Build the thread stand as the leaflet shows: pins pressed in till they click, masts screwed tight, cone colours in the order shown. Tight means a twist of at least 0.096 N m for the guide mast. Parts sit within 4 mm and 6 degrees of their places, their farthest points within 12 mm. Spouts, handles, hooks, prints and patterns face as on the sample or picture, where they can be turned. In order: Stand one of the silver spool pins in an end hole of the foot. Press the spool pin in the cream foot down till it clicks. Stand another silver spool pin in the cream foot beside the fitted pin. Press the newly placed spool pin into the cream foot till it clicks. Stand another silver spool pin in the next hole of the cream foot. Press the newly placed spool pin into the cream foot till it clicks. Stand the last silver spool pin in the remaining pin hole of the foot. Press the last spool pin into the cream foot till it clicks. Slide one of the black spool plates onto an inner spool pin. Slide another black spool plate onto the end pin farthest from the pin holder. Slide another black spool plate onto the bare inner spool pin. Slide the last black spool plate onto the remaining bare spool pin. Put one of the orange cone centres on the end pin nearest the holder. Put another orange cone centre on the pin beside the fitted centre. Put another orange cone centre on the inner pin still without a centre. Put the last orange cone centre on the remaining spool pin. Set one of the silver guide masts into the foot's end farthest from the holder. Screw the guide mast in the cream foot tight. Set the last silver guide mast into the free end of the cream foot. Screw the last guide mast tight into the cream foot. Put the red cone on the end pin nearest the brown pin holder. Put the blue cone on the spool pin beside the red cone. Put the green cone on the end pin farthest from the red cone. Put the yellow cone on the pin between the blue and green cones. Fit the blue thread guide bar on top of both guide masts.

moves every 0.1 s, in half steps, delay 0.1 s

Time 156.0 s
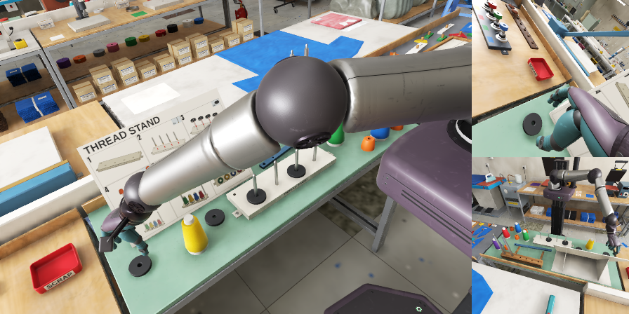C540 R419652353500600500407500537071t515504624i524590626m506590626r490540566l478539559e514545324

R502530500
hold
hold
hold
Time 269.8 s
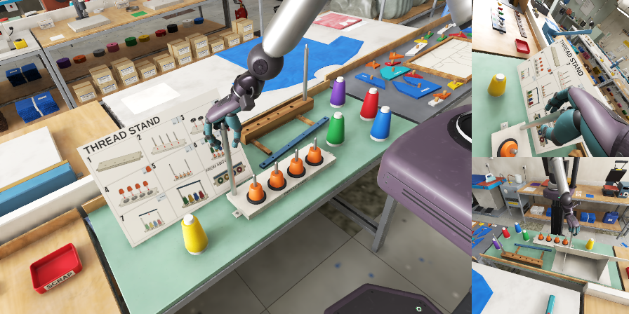C540 R480618404501600500401501512029t515525624i524569625m507569625r490540566l479539560e560496397

R502496504498394502500
R502494504498380502500e567670624
R504494506498374502500
R504496502496372500500
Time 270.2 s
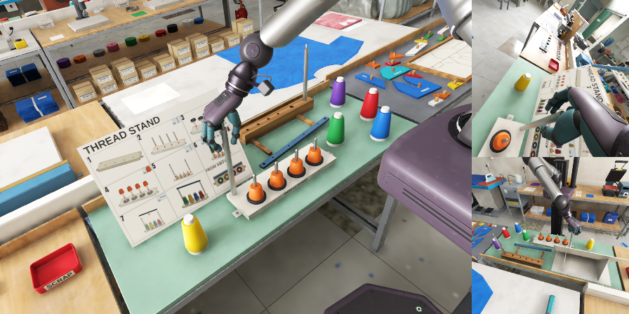C540 R480618404501600501411501454029t515525624i524569625m507569625r490540566l479539560e577519423

R504498500496370500500
R504500498498370498500
R504500498498370498500
R504500498500370498500
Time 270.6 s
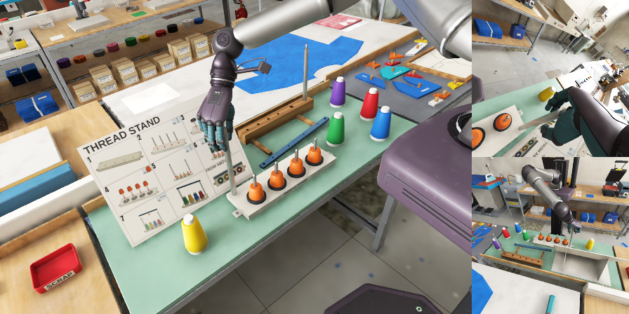C540 R480617405500600501468500405029t515525624i524569625m507569625r490540566l479539560e569538428

R504500498500372498500
R504498498500386498500
R504498498500408496500
R504498498500440496500
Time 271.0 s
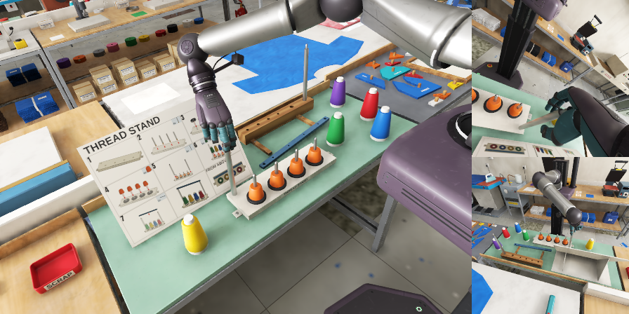C540 R480618405499600500542501409029t515525624i524569625m507569625r490540566l479539560e550544420

hold
hold
R504498500500498500500
hold
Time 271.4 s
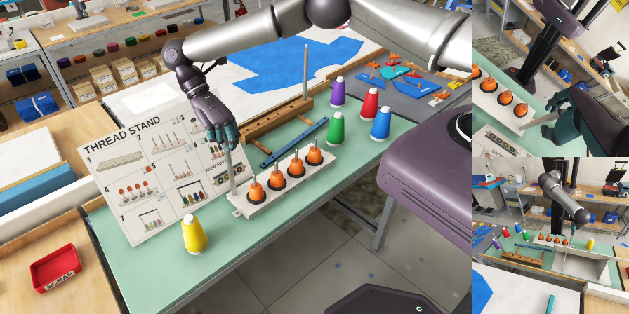C540 R480618405500600500564500424029t515525624i524569625m507569625r490540566l479539560e544545416

hold
Rt500501500i500498500m500497500
Rt500504500i500496500m500495500
Ri500496500m500494500
Rt500504500i500495500m500494500
